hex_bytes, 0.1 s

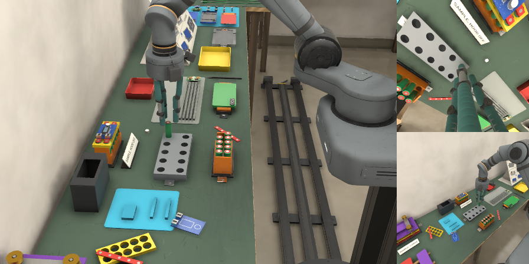R -85 676 1136, 1 100 0, -100 0 8, 30. Base. Camera 762, 0 54 84, 100 0 0

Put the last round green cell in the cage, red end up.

7FF7FE82A800800800C48800800800
